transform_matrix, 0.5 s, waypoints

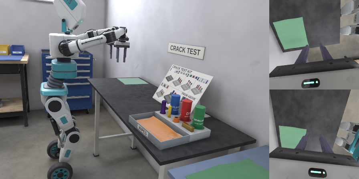R 510 -90 228, 0 0 -100, -100 0 0, 50. L 509 116 229, 0 0 -100, -100 0 0, 49. Base. Camera -89 -1769 489, 39 88 -28, 92 -39 8
right matrix: 0.001 -1.000 -0.003 0.510 -1.000 -0.001 -0.004 -0.090 0.004 0.003 -1.000 0.228; gripper: 0.050
left matrix: -0.001 -1.000 -0.003 0.509 -1.000 0.001 -0.003 0.116 0.003 0.003 -1.000 0.229; gripper: 0.049
base: 0.000 0.000 0.000

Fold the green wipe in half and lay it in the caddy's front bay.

right matrix: 0.005 -1.000 -0.002 0.510 -1.000 -0.005 -0.004 -0.090 0.004 0.002 -1.000 0.227
left matrix: 0.009 -1.000 -0.004 0.510 -1.000 -0.009 -0.005 0.116 0.005 0.004 -1.000 0.228
base: 0.023 0.000 0.001
